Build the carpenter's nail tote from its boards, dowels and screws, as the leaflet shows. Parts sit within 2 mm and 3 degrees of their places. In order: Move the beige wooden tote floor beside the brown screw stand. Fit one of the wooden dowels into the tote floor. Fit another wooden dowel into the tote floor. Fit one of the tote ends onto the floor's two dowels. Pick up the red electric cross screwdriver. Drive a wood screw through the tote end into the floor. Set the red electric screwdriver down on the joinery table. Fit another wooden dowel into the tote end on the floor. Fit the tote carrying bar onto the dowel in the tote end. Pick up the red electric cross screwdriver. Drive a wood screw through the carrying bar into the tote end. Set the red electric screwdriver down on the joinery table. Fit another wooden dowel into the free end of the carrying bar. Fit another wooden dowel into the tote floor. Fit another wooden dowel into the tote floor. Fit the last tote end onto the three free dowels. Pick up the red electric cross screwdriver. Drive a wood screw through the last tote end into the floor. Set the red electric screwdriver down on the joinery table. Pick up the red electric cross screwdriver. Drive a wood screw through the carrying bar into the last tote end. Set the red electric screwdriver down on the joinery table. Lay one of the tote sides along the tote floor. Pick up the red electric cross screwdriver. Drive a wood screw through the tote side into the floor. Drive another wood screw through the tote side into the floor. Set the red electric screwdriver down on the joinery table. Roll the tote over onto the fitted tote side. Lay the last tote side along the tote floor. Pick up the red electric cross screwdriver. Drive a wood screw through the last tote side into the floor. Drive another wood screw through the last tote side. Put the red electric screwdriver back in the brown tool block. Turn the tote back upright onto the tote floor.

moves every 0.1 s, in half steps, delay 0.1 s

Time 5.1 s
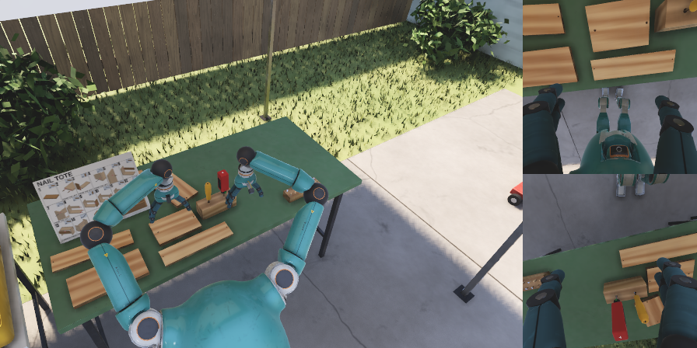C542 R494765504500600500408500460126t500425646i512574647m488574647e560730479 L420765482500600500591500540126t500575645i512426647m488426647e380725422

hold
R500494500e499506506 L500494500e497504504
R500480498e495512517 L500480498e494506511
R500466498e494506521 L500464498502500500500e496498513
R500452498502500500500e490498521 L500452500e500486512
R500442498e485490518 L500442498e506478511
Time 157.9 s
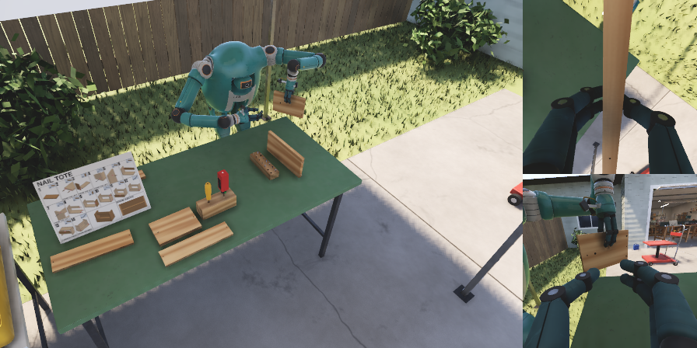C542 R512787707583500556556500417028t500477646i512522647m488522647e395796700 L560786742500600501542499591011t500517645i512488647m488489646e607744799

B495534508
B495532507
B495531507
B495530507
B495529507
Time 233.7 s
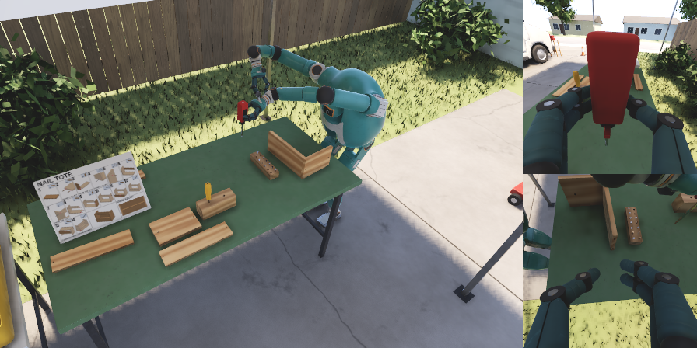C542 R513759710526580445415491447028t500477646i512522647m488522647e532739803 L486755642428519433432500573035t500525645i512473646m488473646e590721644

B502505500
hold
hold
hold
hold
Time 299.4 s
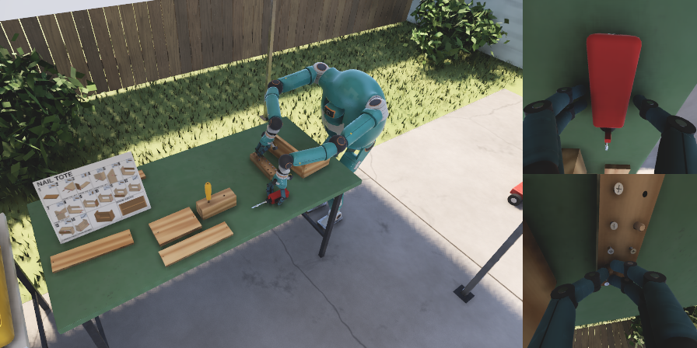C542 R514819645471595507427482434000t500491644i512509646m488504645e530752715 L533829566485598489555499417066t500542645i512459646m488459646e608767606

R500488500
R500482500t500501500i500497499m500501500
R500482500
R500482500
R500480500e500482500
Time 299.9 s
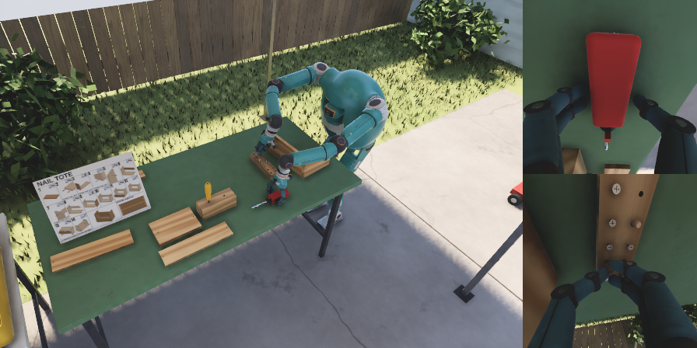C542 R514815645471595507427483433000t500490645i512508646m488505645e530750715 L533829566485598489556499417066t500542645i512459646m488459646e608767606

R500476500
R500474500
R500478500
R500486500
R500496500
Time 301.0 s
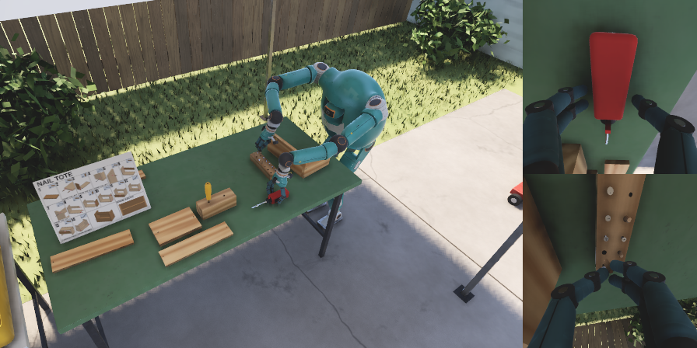C542 R513809645471595507427483433000t500490645i512508646m488505645e530747715 L533823566485598489555499417058t500538645i512463646m488463646e610764604

L522448500509492506500t500490498i500507499m500507499
L535462500515484509500t500497500i500503500m500503500
L549474498521478510500t500490499i500508499m500508499
L557480500522474512500t500502501i500500501m500500501e577524452
L561484500522474514500m500499501
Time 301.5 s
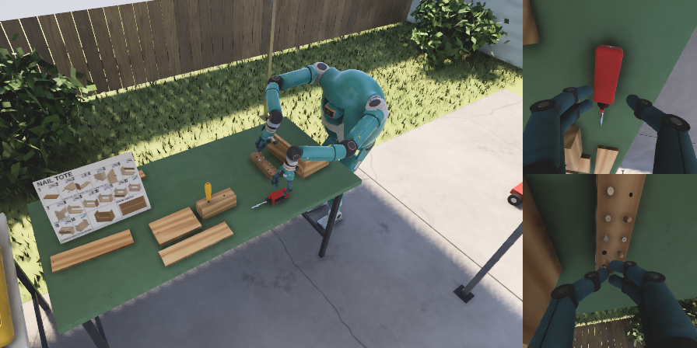C542 R513809645471595507427483433000t500490645i512508646m488505645e530747715 L541812566479598498566512426044t500530644i512469646m488469646e625768593

L561486500524474514500
L560488502524474512500
L558488506524474512500
L556490507525476510500
L553492509527478509500
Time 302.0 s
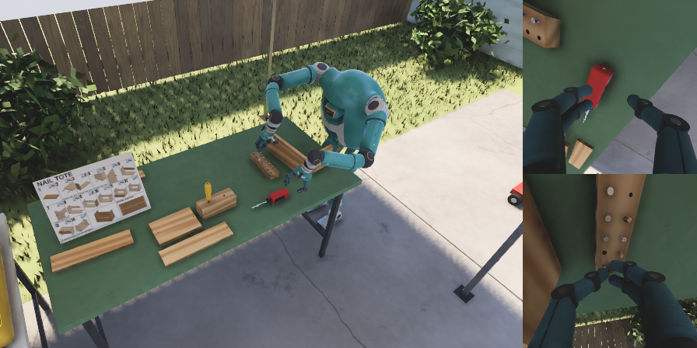C542 R513809645471595507427483433000t500490645i512508646m488505645e530747715 L557808568466593511578535449049t500534645i512468647m488468647e646776586

L551492511527478507500
L548494514529478507500
L548496516529478507500
L548498518530478505500
L545498520530476505500
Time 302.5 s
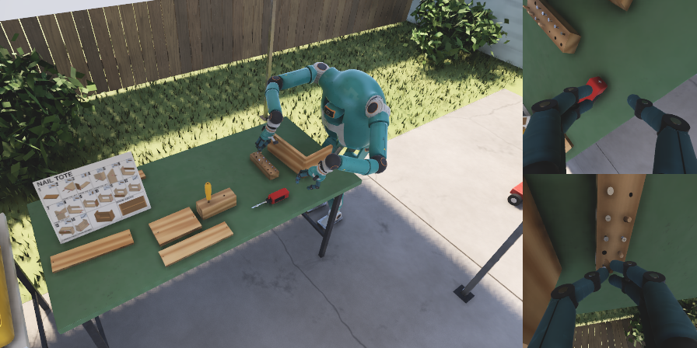C542 R513809645471595507427483433000t500490645i512508646m488505645e530747715 L571806572455586526583551477049t500534645i512468647m488468647e663782585

L545500524530478505500
L544502526530480505500
L542502527530480503500
L539504531532482501500
L537506533535484500500
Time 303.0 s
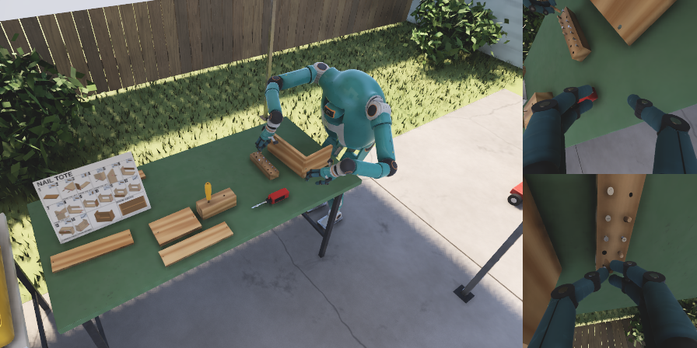C542 R513809645471595507427483433000t500490645i512508646m488505645e530747715 L582805579445575538582556509049t500534645i512468647m488468647e678790589

L537506535535484500500
L534508536533484499500
L532510538533484499500
L532510540533484499500
L531510542535486500500
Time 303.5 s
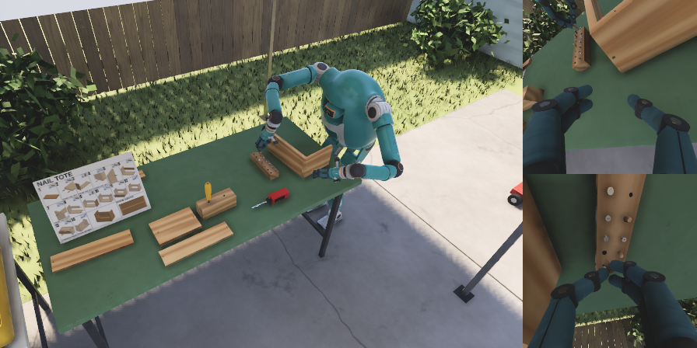C542 R513809645471595507427483433000t500490645i512508646m488505645e530747715 L591807590438561550578549539049t500534645i512468647m488468647e690798597

L529512544535488500500
L528516549535490496500
L525518553536490494500
L523518555535492496500
L523518557535492496500
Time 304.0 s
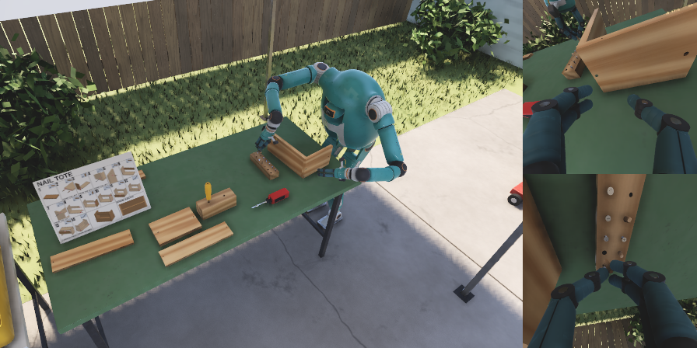C542 R513809645471595507427483433000t500490645i512508646m488505645e530747715 L599811603433545559574530560049t500534645i512468647m488468647e699806608

L523520557535492496500
L523520555535492496500
L520516550531494495500
L514512539525494496500
L508508522
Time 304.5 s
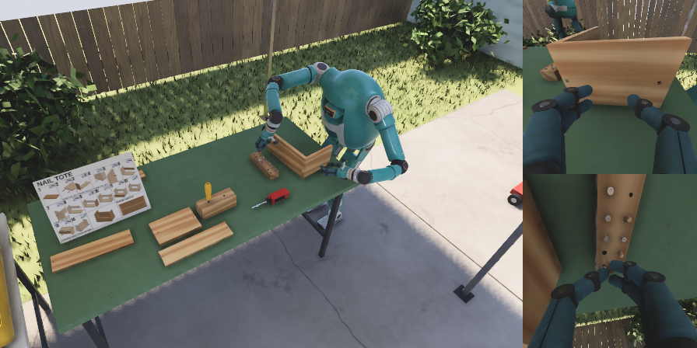C542 R513809645471595507427483433000t500490645i512508646m488505645e530747715 L604815618430528566570507571049t500534645i512468647m488468647e707812621

L503504507504500499500
Rt500503499i500498500
hold
L500500502
L494500511
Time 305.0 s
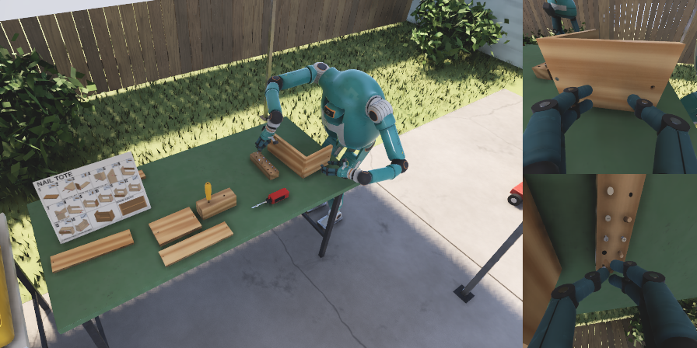C542 R513809645471595507427483433000t500491645i512509647m488505645e530747715 L605816620429526566569504572049t500534645i512468647m488468647e707812622

Ri500496498 L488500522500498500500
L487498526
L490498525
L493500515
hold
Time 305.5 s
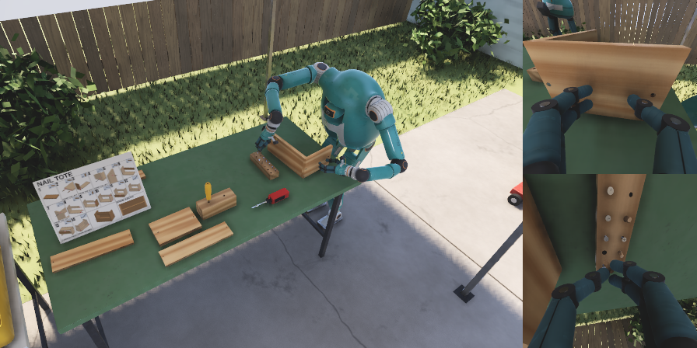C542 R513809645471595507427483433000t500491645i512508647m488505645e530747715 L602815625429526566568504573049t500534645i512468647m488468647e707814624

L500500500
hold
R496498499
R483490495492500497500
R463482492485500491500
R441474490478500484500
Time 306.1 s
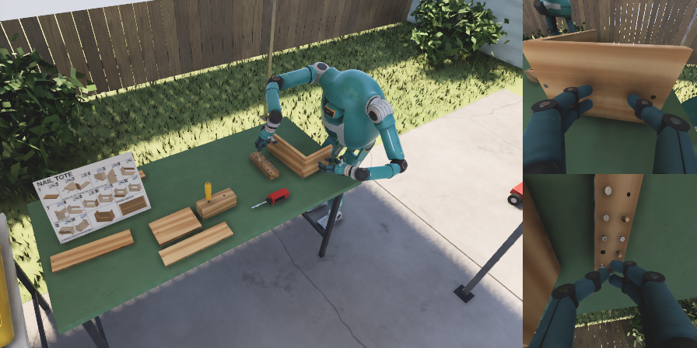C542 R511808644472596504427482434000t500491645i512508647m488505645e529746717 L602815625429526566568504573049t500534645i512468647m488468647e707814624

R427466486473500481500
R426462483469500480500
R432464484469500480500
R449464487469500480500
R469462491471500481500
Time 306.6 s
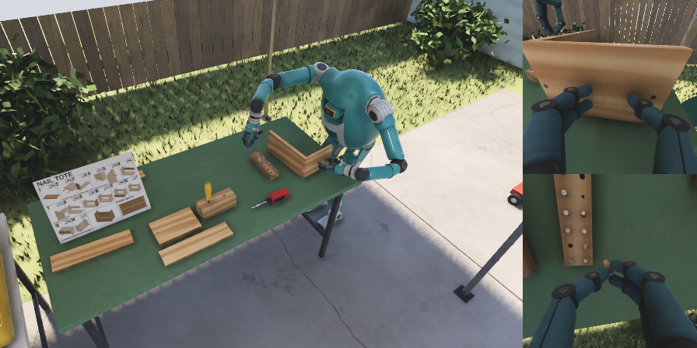C542 R494798639490597479423479439000t500491645i512508647m488505645e526747721 L602815625429526565568504573049t500534645i512468647m488468647e707814624

R494456497473500481500
R520452499473502481500e480496547
R554452505475502481500e475498565
R580452510477502482500e477504573
R593458512477502480500e481510574
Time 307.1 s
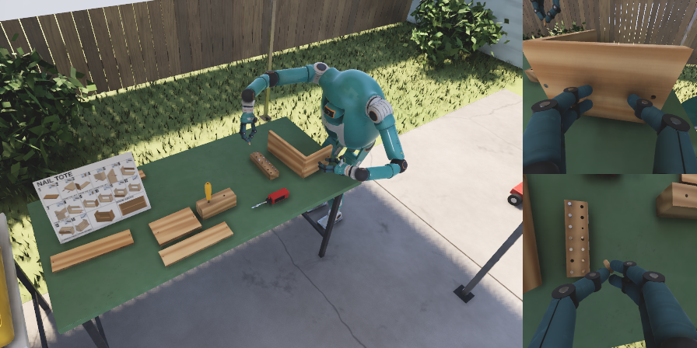C542 R499786638507589456419479445000t500491645i512508647m488505645e521747736 L602816625429526566568504573049t500534645i512468647m488468647e707814624

R597464513477502480500
R599478513477502480500
R603484514477502480500i500496499m500499500
R603498514477502478500t500503499
R603508514475502478500m500498500
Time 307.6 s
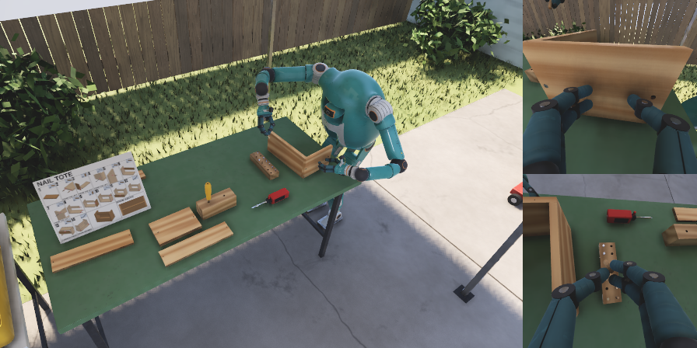C542 R527778642520576438414483451000t500491645i512508647m488505646e519753753 L602815625429526566568504573049t500534645i512468647m488468647e707814624

R603520514475502480500i500495498
R601528513477500480500m500499500e506542546
R599538513477500480500t500502499
R597546513477502480500i500496498
R593556512479502482500m500501500
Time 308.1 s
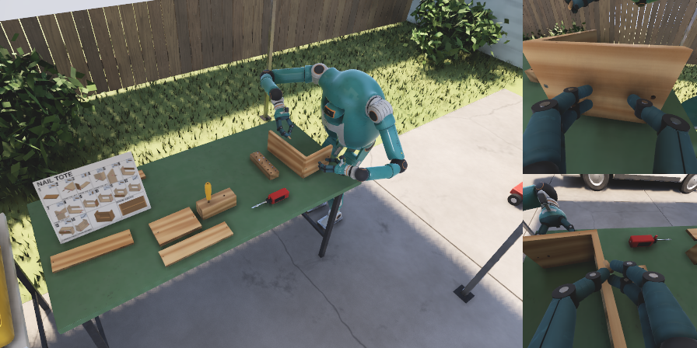C542 R554785646532555423411490456000t500491645i512508647m488504646e521766764 L602815625429526566568504573049t500534645i512468647m488468647e707814624

R587560511480500484500i500496499
R585568511482500485500
R583570512482500485500
R581572512482502485500
R580570510482502485500
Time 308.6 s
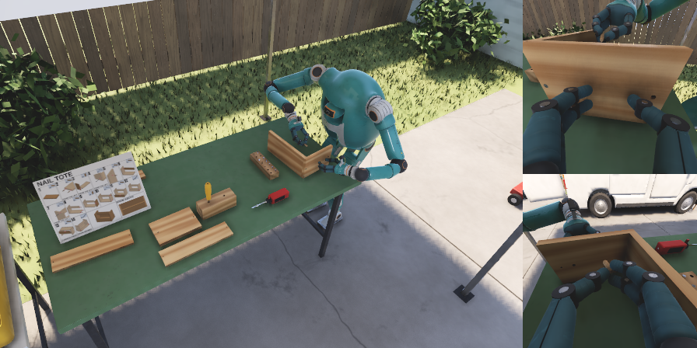C542 R577802649538535414409496458000t500491645i512508647m488505646e532792770 L602815625429526566568504573049t500534645i512468647m488468647e707814624

R572564508484502487500
R558556506488502490500
R539544497493500495500
R522532490
R510518491
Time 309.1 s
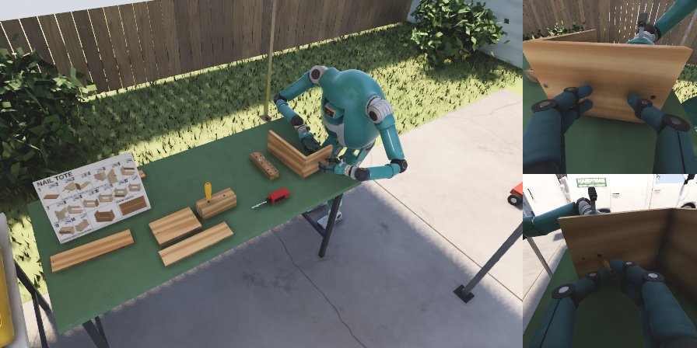C542 R593816649539522411408500460000t500491645i512508647m488505646e546809772 L602815625429526565568504573049t500534645i512468647m488468647e707814624

R503506496500500500500
hold
R500500500
R500500498
R507496495
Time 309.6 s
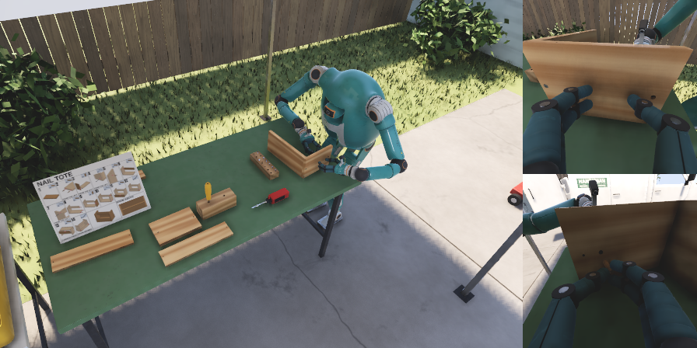C542 R593817649539522411408500460000t500491645i512508647m488505646e547809772 L602815625429526566568504573049t500534645i512468647m488468647e707814624

R512490490500498500500
R514490488500496500500
R514490488
R509494493
hold
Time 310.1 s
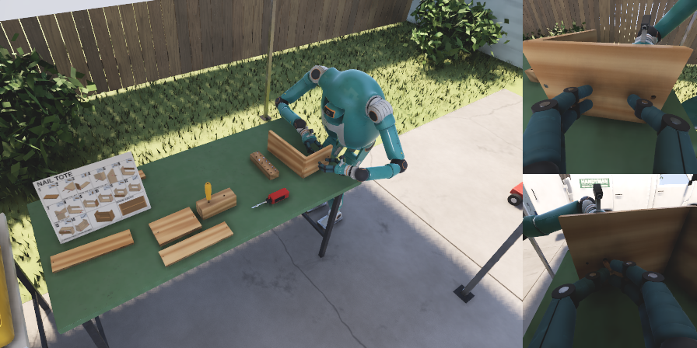C542 R597815646541522411409500458000t500491645i512508647m488505646e548811768 L602816625429526566568504573049t500534645i512468647m488468647e707814624

R500500500
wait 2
R502504498497504495500
R503506496491508492500t500501500i500495498
R503504496
R503502496
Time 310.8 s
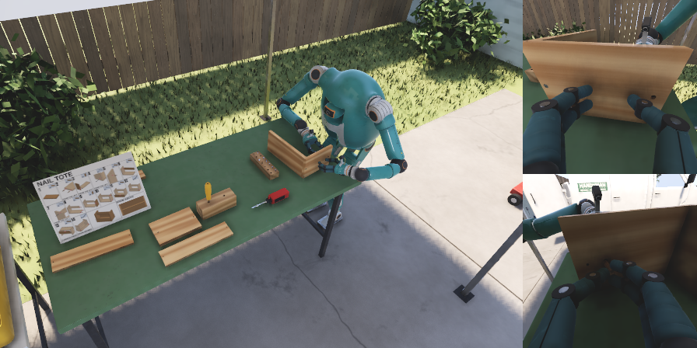C542 R597816646539517409408502461000t500491645i512508647m488505646e552814770 L602816625429526566568504573049t500534645i512468647m488468647e707814624

R503502494
R503502494
R503502496
hold
hold
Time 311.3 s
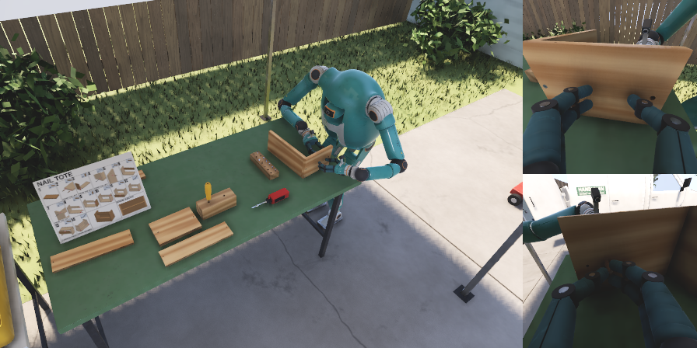C542 R598816645538517409408501461000t500490645i512507647m488505646e553815769 L602815625429526566568504573049t500534645i512468647m488468647e707814624

R500500502t500504499m500499500
R497500506t500504498
R495500507i500495498
R495500507t500502499i500496498
R495500503
Rt500501500i500498499
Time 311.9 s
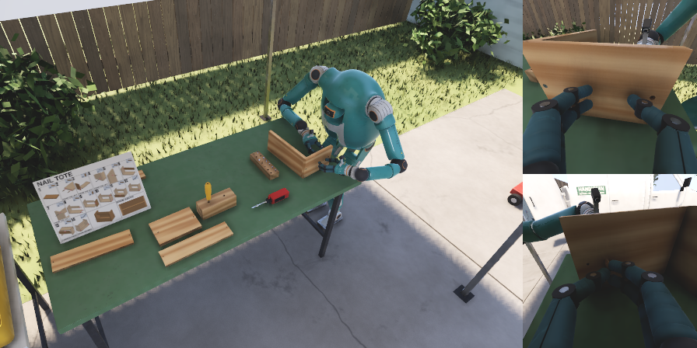C542 R597816646538517409408501461000t500492644i512505646m488504646e552814770 L602815625429526566568504573049t500534645i512468647m488468647e707814624

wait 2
Ri500501500m500501500
Rt500496501i500505501m500506501
Rt500492501i500510501m500511501
Rt500490501i500511501m500512501
Rt500493500
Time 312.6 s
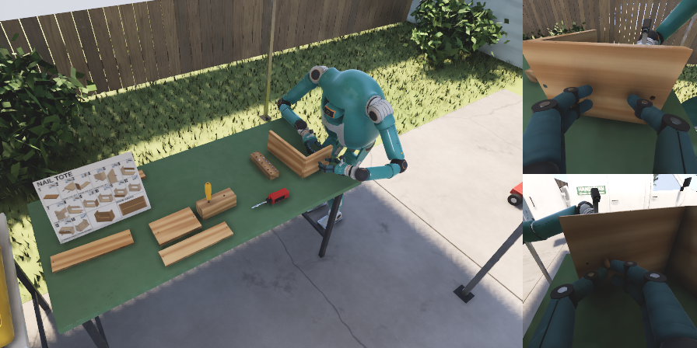C542 R596816646538517409408501461010t500485646i512512647m488512646e552814770 L602815625429526566568504573049t500534645i512468647m488468647e707814624

hold
hold
hold
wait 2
R495498507t500492500i500508500m500508500
R492496511t500484500i500516500m500516500
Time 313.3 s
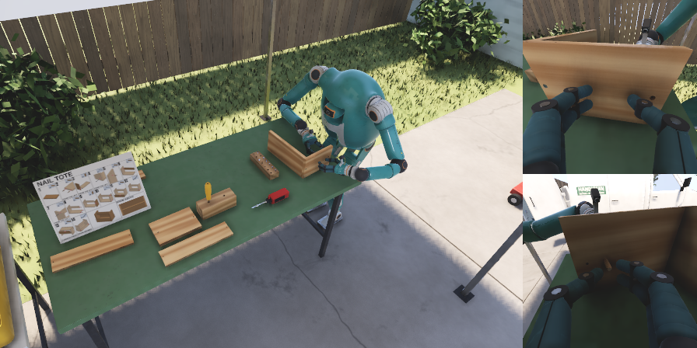C542 R596816647538517409408501461021t500480645i512518647m488518647e551813771 L602815625429526566568504573049t500534645i512468647m488468647e707814624

R487496506502492500500
R482496497504486503500
R478496488503482505500
R478498486506478503500
R480498484506478503500
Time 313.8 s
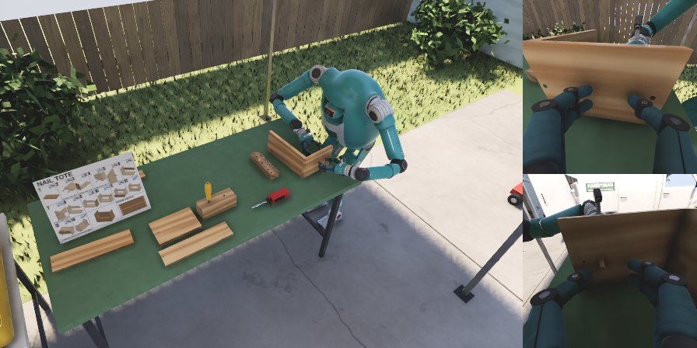C542 R592815646550520416414501449050t500466645i512532647m488533647e532794763 L602815625429526565568504573049t500534645i512468647m488468647e707814624

R478498486503484505500
R478498486503486505500
R484498487506486503500e476390425 L500500500
R490496486504486503500e492424442
R497500493504492503500e498460465
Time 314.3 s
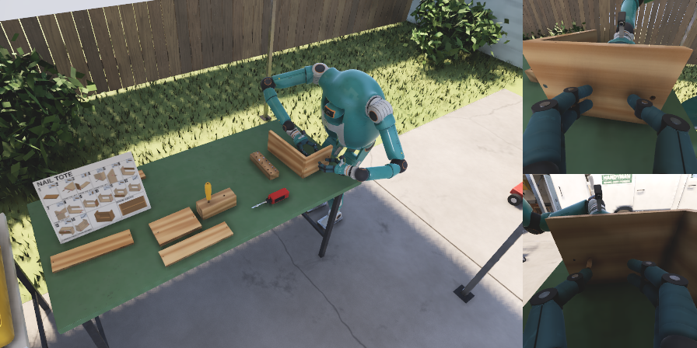C542 R588815642560525424421500438050t500466645i512533647m488533647e521761742 L602816625429526566568504573049t500534645i512468647m488468647e707814624

hold
hold
hold
R505500497 L498500502
R507502495
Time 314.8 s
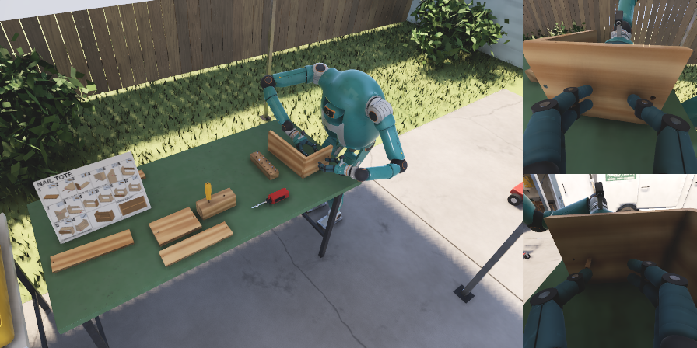C542 R588815642560526425422500437050t500466645i512533647m488533647e521759740 L602815625429526565568504573049t500534645i512468647m488468647e707814624

R507502495 L497500504
R505502495 L497500506
L497500504
R503500496
hold
Lt500501501
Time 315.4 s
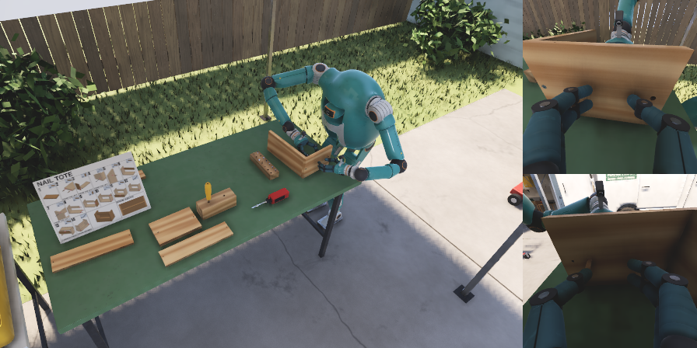C542 R589815641561526425422500437050t500466645i512533647m488533647e521760739 L601816626429526566569504573049t500533645i512468647m488468647e706814624

L497500504t500502501
R505500493 L495500507
R510500490 L490500512
R511500486 L487500516
R513500482498500500500 L485500518t500503501
R516498480t500498502 L482500521
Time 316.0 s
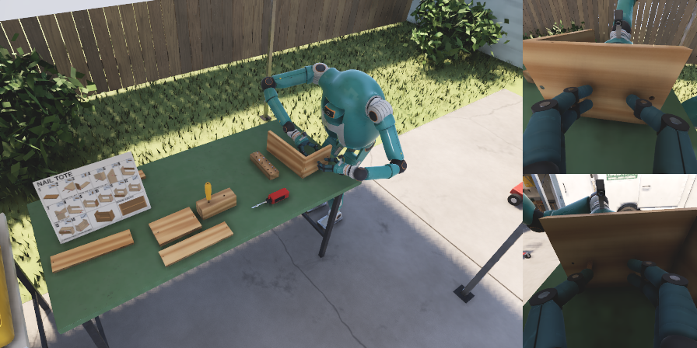C542 R590815640561526426423500436048t500468644i512533647m488533647e521760738 L601816627430526566569504572047t500531644i512468647m488468647e706814624

R516498478t500496503 L482500523t500505502
R516498478 Lt500507503
Rt500493504 Lt500509504
Rt500491504 Lt500512504
Rt500490504 Lt500513504
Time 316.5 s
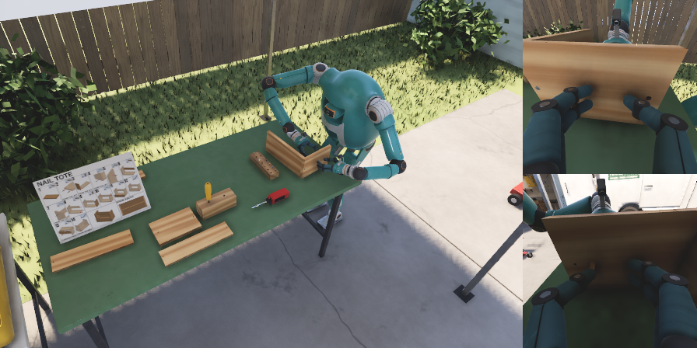C542 R590815640562526426423500436044t500471644i512533647m488533647e522759736 L600816627430526567570504571043t500527643i512468647m488468647e705814623

Rt500488504 Lt500515504
Rt500488504 L484500522t500516504
Rt500487504 Lt500517504
Rt500486503 Lt500517504
Rt500486503 L484500524t500518504
Rt500486503
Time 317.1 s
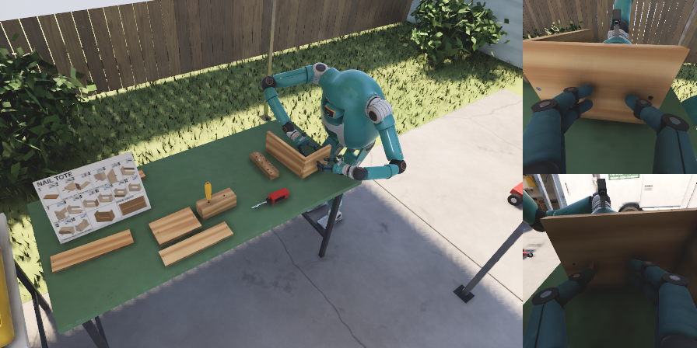C542 R590815640562527426424500435048t500468645i512533647m488533647e522758736 L600816627430526567570504571047t500532645i512468647m488468647e705814623

Rt500487503 Lt500516503
hold
hold
hold
Rt500492503 Lt500509502
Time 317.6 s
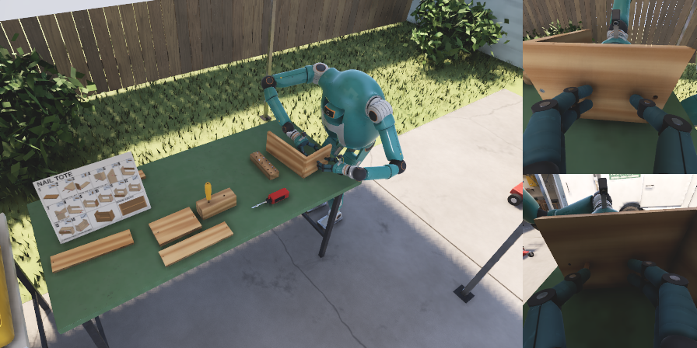C542 R590815640563527427424501435054t500462645i512533647m488533647e522757736 L600815627431526568571504571054t500539646i512468647m488468647e705814622

Rt500494503 Lt500507502
Rt500496503 Lt500504502
Rt500498502 Lt500499500i500504499m500504499
Rt500499502 Lt500483497i500513497m500513497
Rt500500502 Lt500471492i500522494m500522494
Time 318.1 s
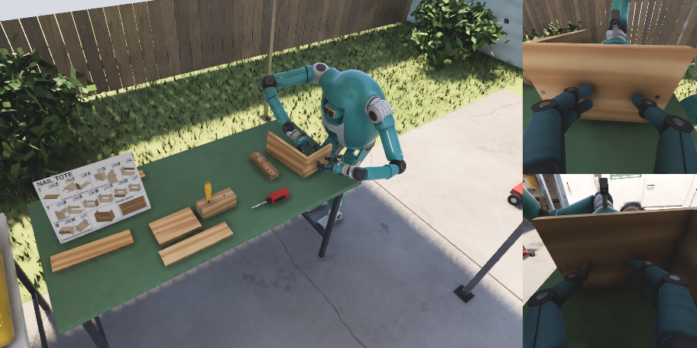C542 R590815640563527427425501434054t500462646i512533647m488533647e522757735 L600815627431526568571504570054t500540646i512468646m488469646e705814622

R521500473t500500502 L480500525t500470492
R523500473t500496502 L476500522t500482496i500507498m500506498
Rt500500499 L487502516t500519507i500480506m500481505
R510502488t500502499i500503502 L491500517t500529509i500473508
Rt500502499i500504502 Lt500535510i500469509
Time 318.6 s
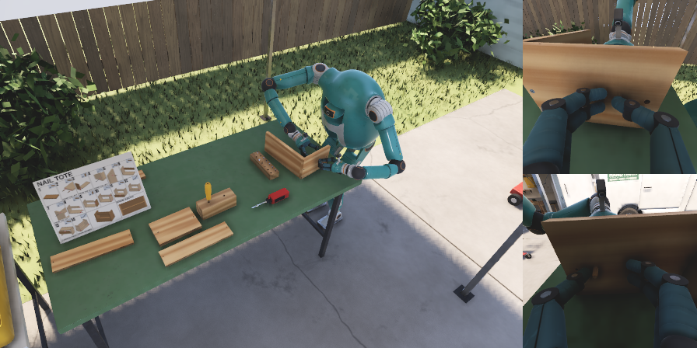C542 R592815638561526425423500436052t500463647i512530645m488533647e522762736 L599816628429526565568504573013t500512638i512486640m488478645e705815624

R500500500500500500500t500503499i500505502 L500500500500500500500t500537507i500470506
Rt500504499i500506502 Lt500538506i500476504m500498500
Rt500504499 L497502508t500530501i500498500
Ri500507502 Lt500519500i500510499
Rt500504500 Lt500512500i500513499
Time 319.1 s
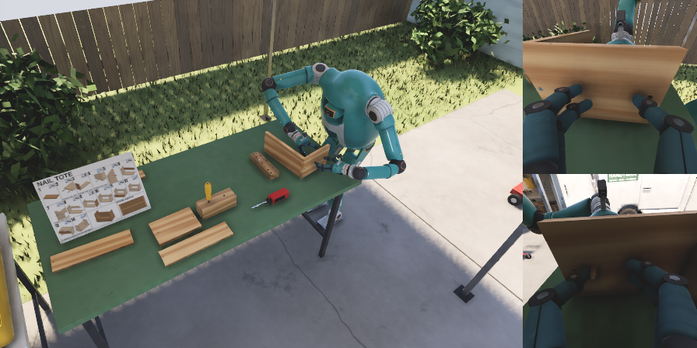C542 R591815639562525425423500436051t500464645i512531646m488533647e522761737 L599815627429526565568504573068t500546646i512456648m488467647e705815624

Rt500505500i500507502 Lt500505501i500508499
Lt500501501
Rt500505500 Lt500497501
Rt500505500 Lt500495501i500501500
Rt500505500i500503500 Lt500493500
